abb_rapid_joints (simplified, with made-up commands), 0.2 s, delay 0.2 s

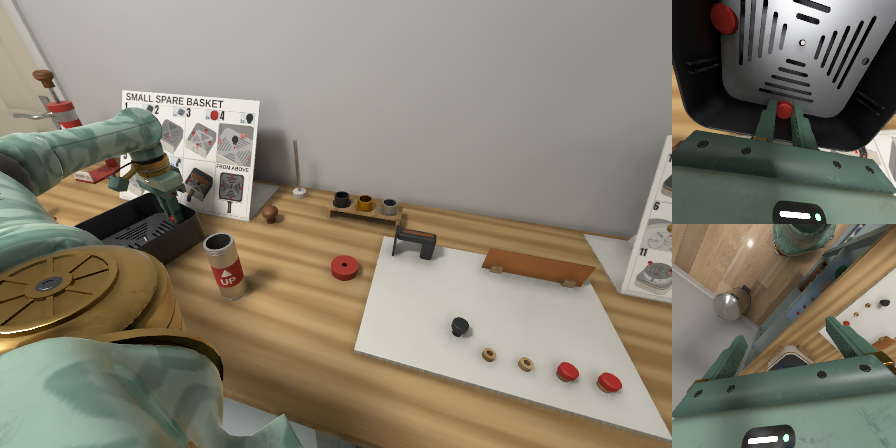R joints 143 50 -86 112 -106 145 -167, 346 -222 349, 0 0 -100, 0 100 0, 110. L joints 94 111 -94 67 126 -98 6, 187 762 42, 1 0 -100, -33 94 0, 21. Torso joints 281. Base. Head 52 37. Camera 143 68 450, 49 62 -61, 78 -62 0
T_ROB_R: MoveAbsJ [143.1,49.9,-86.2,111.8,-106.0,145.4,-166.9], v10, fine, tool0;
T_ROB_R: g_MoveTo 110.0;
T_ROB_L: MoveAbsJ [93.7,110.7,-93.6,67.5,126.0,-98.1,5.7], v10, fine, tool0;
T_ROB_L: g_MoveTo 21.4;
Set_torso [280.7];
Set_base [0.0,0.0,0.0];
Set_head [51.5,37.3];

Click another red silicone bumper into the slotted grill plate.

T_ROB_L: MoveAbsJ [93.8,110.5,-94.8,67.3,125.8,-96.9,5.1], v30, fine, tool0;
T_ROB_L: g_MoveTo 0.4;
